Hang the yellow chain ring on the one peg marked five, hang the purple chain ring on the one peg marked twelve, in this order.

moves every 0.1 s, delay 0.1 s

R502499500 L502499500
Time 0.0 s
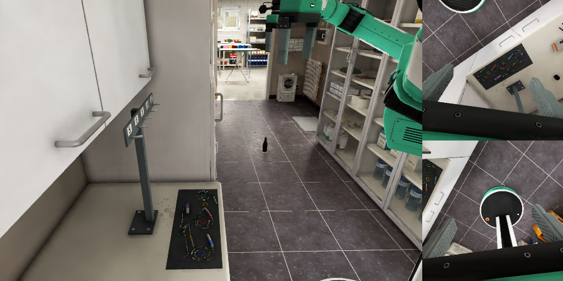C524 R565527527500600499569501572110e650498558 L551523413500600501431501428110e568488324

R502501500 L502501500
R502507500e498509499 L502507500e499507502
R502515500e499517499 L502515500e499515502
R502522500e499523500 L502521500e499521501
R502526500e499525501 L502525500e497523500
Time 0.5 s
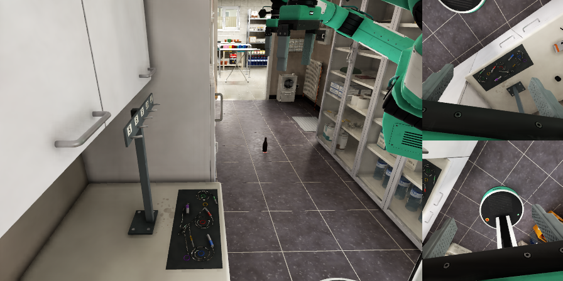C524 R565532527500600499569501572110e650501558 L551527413500600501431501428110e568491324

R502525500e499524501 L502525500e498523500
R502520500e499522499 L502521500e499521501
R502519500e499522499 L503520500e499520502
R503519500e498522499 L503519499e499520502
R502520500e498522499 L502519500e499520501
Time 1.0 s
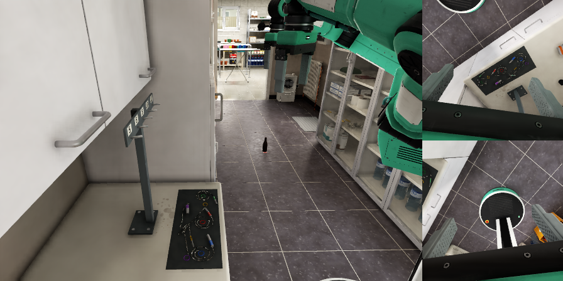C524 R565544527500600499569501572110e650513558 L551540413500600501431501428110e567503324

R502520500e498522499 L501519500e499520502
R502520500e498522499 L502520500e499520502
R502516500e499520498 L502517500e501518502
R502510500e498514497 L502510500e501513502
hold
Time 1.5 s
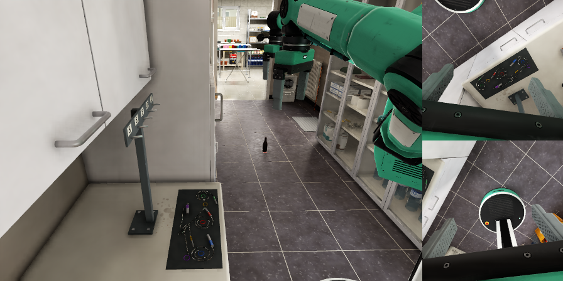C524 R565554527500600499569501572110e650524558 L551550413500600501431501428110e568514324

hold
hold
hold
hold
hold
L499500500501498501500
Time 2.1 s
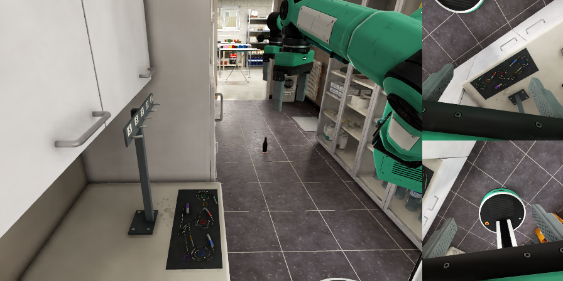C524 R565555527500600499569501572110e650525558 L551550413500600501431501428110e568515324

L493501499502494501500e495506500
L486503499502490501500e490512499
L478506499503486501500e486518499
L470509498505481501500e483525498
L464511497506477501500e481530497
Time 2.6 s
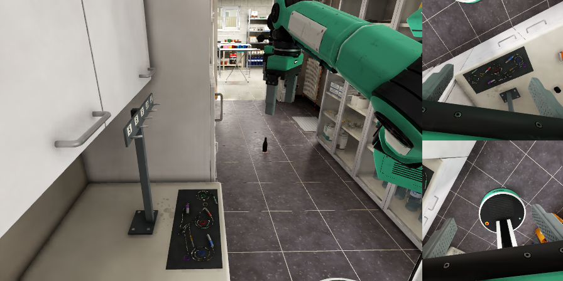C524 R566555527500600499569501572110e650526558 L543552413499600505444503417110e565520323

L460516496506473501500e479536498
L455521496506469500500e478540500
L451527495507465499500e478545502
L449533494506463498500e479549503
R502499500 L449541493506460497500e480553506
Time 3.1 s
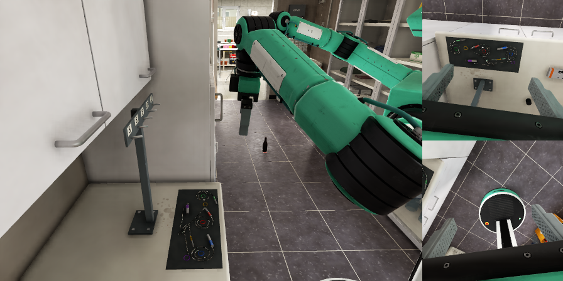C524 R566555527500600499569501572110e650525558 L519563411495599515495515401110e554540322

L450548493505458496500e482557508
L453555494504457495500
L457562494502457494500e488559513
L462566494501457494500e491560516
L469569496500458494500e495558517
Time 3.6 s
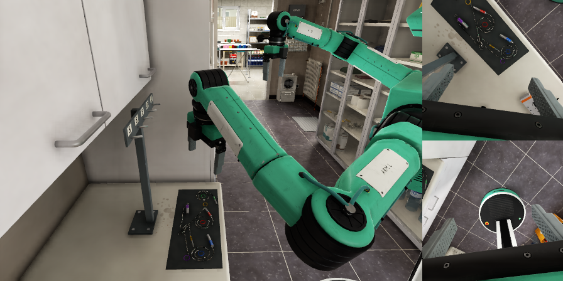C524 R565555527500600499569501572110e650525558 L493591409493598517565518426110e545570327

L476572497498459494500e498556519
L482570499497462494500e500553521
L489568501496465494500e502551523
L494563503495468495500e503545523
L499558504495471496500e505540522
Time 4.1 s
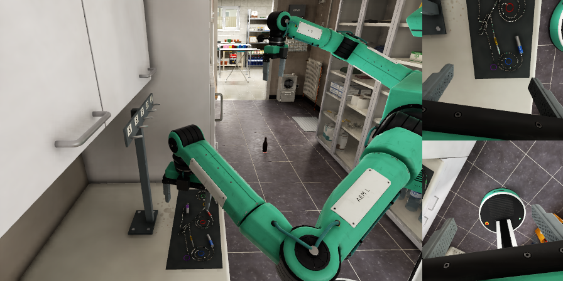C524 R565555527500600499569501572110e650525558 L482627409496599509599506484110e544599337

L502551504495475497500e506535520
L504543504496480497500e506529518
L505533504496485498500e505523515
L505524503497489499500e503516512
L504515502498493500500e502510508
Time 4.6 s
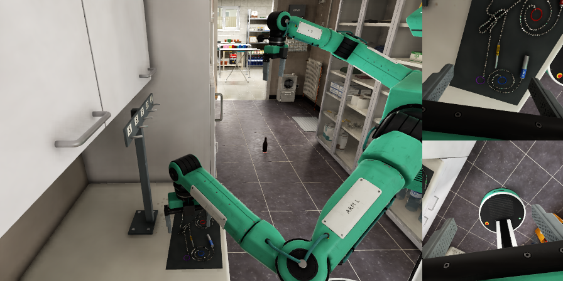C524 R566555527500600499569501572110e650525558 L483650411500600501598500522110e548615346

L502506501499496500500
hold
hold
L502498500
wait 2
L503497500
hold
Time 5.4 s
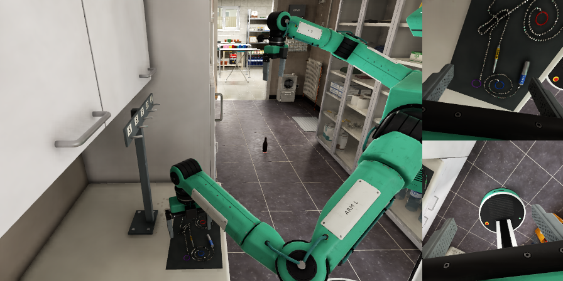C524 R566555527500600499569501572110e650525558 L483653412500600500596500527110e548618347

hold
L502498500
hold
L502498500500500500495
L502501500
L502503500500500501495e498497499
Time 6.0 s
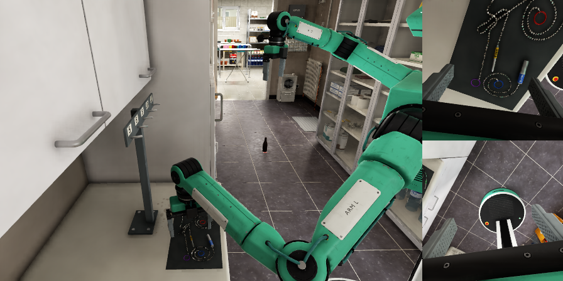C524 R565555527500600499569501572110e650525558 L484653412500600500596500527105e548618347

L502506500e497494497
L502507500500500500495e497494497
L502509501e499498500
L503510501500500500495
L503511502
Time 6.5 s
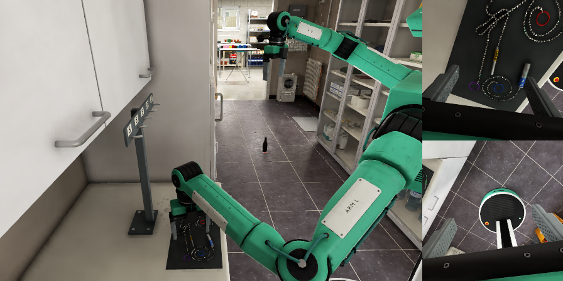C524 R566555527500600499569501572110e650525558 L484656412500600500596500527095e548616345

L503510501500500501495
L502509500
L502508500500500500495
L502507500
L501506500500500500495
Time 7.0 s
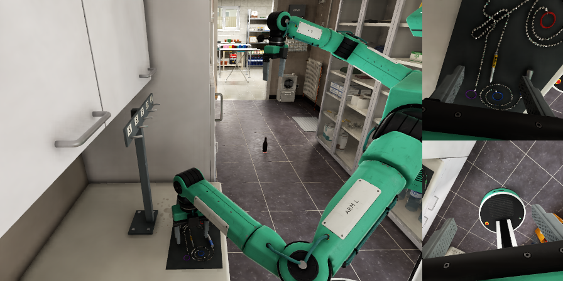C524 R566555527500600499569501572110e650525558 L484662412500600500596500527080e549617345

L501505500
L501503500500500500495
L502502500
L502500500500500501495
hold
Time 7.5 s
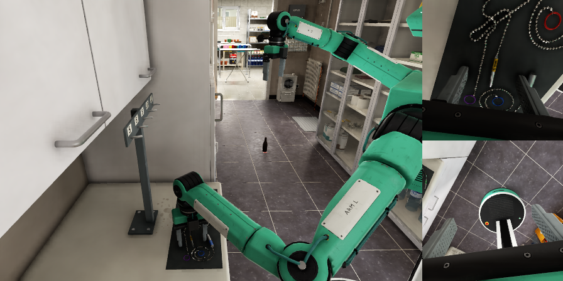C524 R565555527500600499569501572110e650525558 L484665412500600500596500527070e550618346

L501498500500500500495
hold
L501498500500500500495
hold
L501499500500500500495
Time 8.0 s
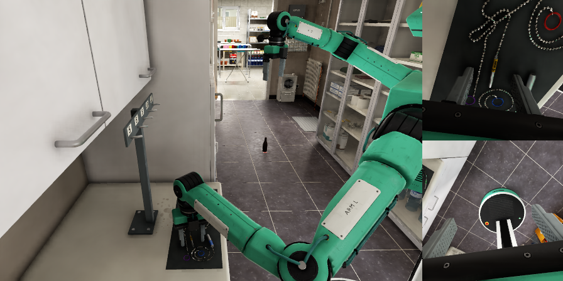C524 R565555527500600499569501572110e650525558 L484665413500600500596500527055e550618346

L501501500
L501502500500500500495
L501503500
L502503500500500501495
L502502500
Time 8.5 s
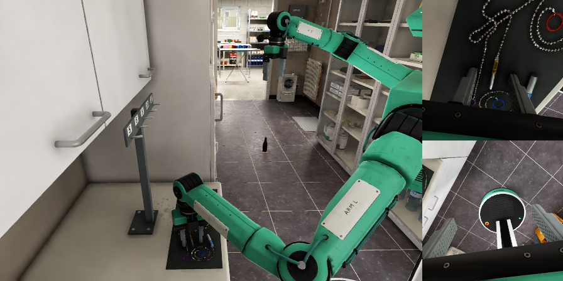C524 R565555527500600499569501572110e650525558 L484666413500600500596500527045e550618346

L502498500500500500495
hold
L501499500500500499495
hold
L502498500500500500495
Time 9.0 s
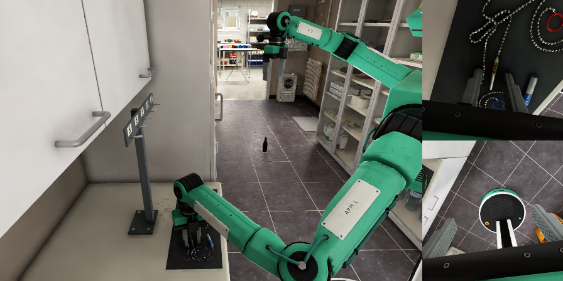C524 R565555527500600499569501572110e650525558 L484667413500600500596500527030e550618346

hold
L501499499500500500495
L501499499
L502499500500500500495
L502499500
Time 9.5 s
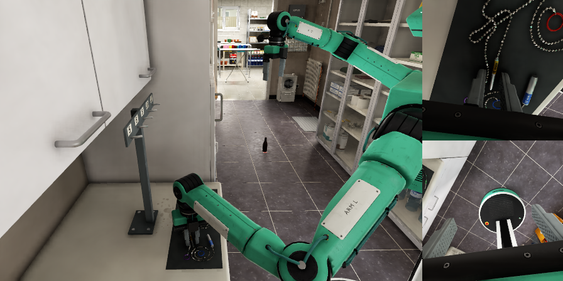C524 R566555527500600499569501572110e650525558 L484666413500600500596500527020e550618346

L501499500500500501495
hold
L502499500500500500497
hold
L502499500500500500497
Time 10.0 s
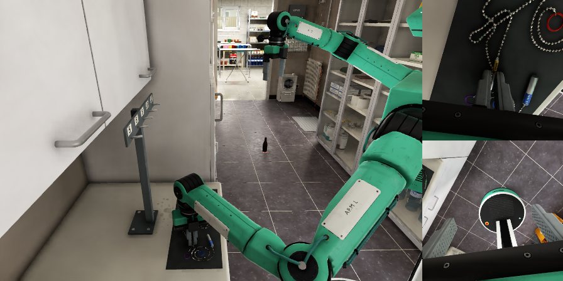C524 R566555527500600499569501572110e650525558 L484667413500600500596500527006e550618346

hold
hold
hold
hold
L501499500500500500504
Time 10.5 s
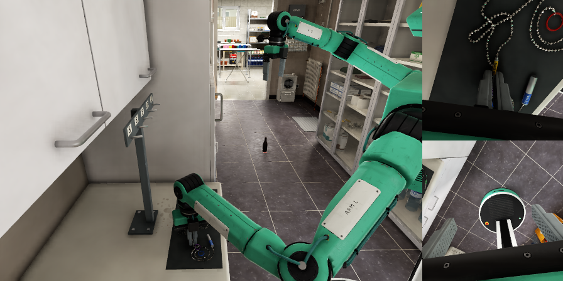C524 R566555527500600499569501572110e650525558 L484667413500600500596500527004e550618346

hold
hold
R499493494499498502500e498493495 L501493500
R495486488498495505500e501486492 L501485500
R492479481496493508500e499486491 L501476500501500501500
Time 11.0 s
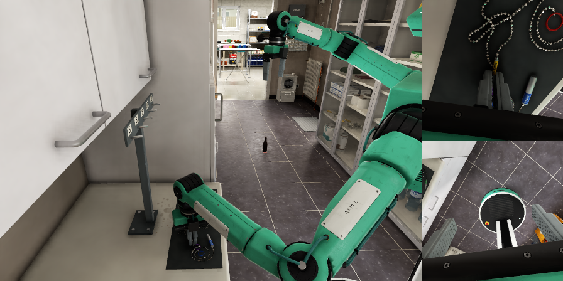C524 R565554526499600498569502573110e650524557 L484666413500600500596500527004e550618346

R490474475495492510500 L502469502502499501500
R487468471494490511500 L503462509505498503500
R485465468494488512500 L504457516509497505500
R483464466494488514500 L505452520512495507500e497485491
R484463465493488514500 L506448523514494508500e497485491
